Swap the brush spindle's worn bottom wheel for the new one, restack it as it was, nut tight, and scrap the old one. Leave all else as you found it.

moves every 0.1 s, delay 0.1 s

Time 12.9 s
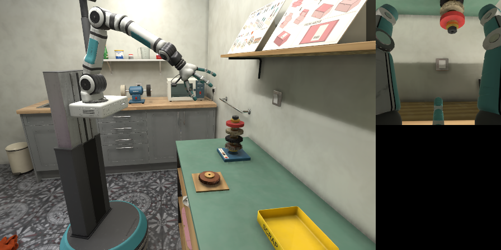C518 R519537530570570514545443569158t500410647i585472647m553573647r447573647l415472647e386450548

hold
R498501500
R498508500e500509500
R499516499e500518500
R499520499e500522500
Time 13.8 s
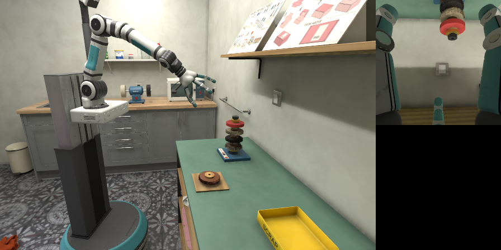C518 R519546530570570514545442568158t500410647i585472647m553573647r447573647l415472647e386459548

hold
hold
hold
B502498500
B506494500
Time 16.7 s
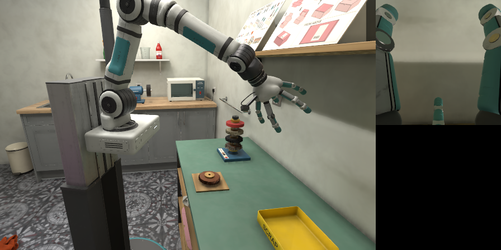C518 R588546433570570514545442568158t500410647i585472647m553573647r447573647l415472647e455459451

hold
hold
hold
hold
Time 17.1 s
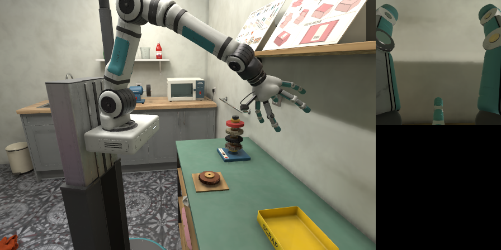C518 R588546433570570514545442569158t500410647i585472647m553573647r447573647l415472647e455459451

hold
hold
R495500504502502501500t500502500i498501500m499498500r501498500l502501500
R492501509505505503500t500506500i494502500m497495500r503495500l506502500
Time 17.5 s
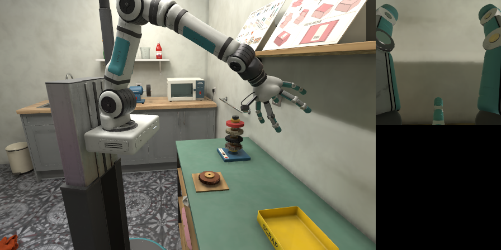C518 R588546433570570514545442568158t500410647i585472647m553573647r447573647l415472647e455459451

R486503518510509505500t500509500i492503500m495493500r505493500l508503500
R480504526514513508500t500510500i491503500m494492500r506492500l509503500
R476506535517516510500t500509500i490503500m494492500r506492500l510503500
R475507540518519512500t500507500i490503500m494492500r506492500l510503500
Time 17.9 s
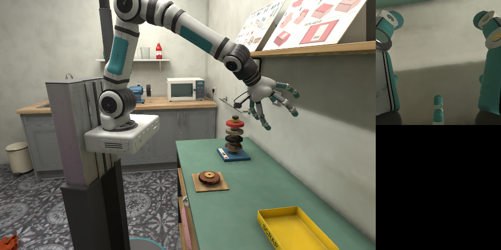C518 R584547439567573514554439557148t500418647i578475647m549566647r451566647l422475647e451458453

R477508540517520512500t500505500i490503500m494491500r506491500l510503500
R480507539515520512500t500505500i490503500m494491500r507491500l510503500
R482507537514520512500t500506500i490503500m493491500r507491500l510503500
R484506536513521512500t500507500i490503500m493491500r507491500l510503500
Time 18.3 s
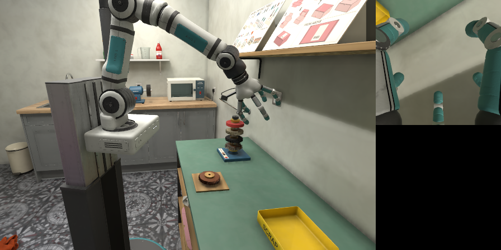C518 R573551457557581515578441520123t500428647i565479647m540555647r460555647l435479647e446456457

R486507535513522511500t500508500i489504500m493491500r506491500l511504500
R488506536513523511500t500509500i489504500m493491500r507491500l511504500
R489506537513524511500t500509500i489504500m493491500r507491500l511504500
R490506537512526511500t500509500i489503500m493491500r507491500l511503500
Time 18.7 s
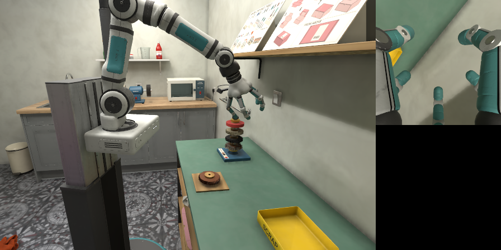C518 R567554473548587514587454483099t500437647i552483647m532544647r468544647l448483647e445456459

R492507538511527510500t500508500i489503500m493490500r507490500l511503500
R493507539511528510500t500509500i489504500m493490500r507490500l511504500
R494507540511529510500t500510500i490504500m497495500r503495500l510504500
R495507541511531510500t500511500i494502500m497495500r503495500l506502500
